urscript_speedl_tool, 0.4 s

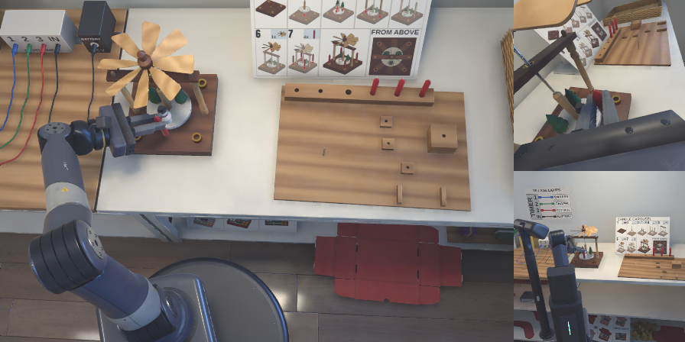R -298 1019 493, 84 40 38, 42 -1 -91, 12. Base. Camera 1156, -7 94 34, 100 7 0

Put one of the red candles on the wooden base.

speedl(in_tool([-0.073, -0.146, -0.174, -0.14, 0.00, 0.06]), a=5)
rq_move(237)
set_base([0.000, 0.000, 0.000])
